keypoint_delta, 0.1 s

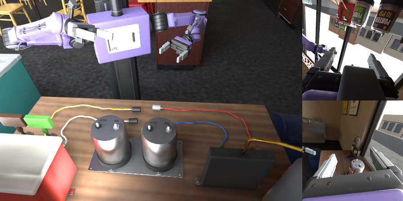R -196 323 697, 88 7 -47, -41 -39 -82, 94. L 71 498 846, -64 8 -76, 77 11 -63, 94. Base. Camera 1543, -3 69 73, 100 4 0

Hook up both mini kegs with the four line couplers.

R500500499 L498498471483518507493526519 B500500500
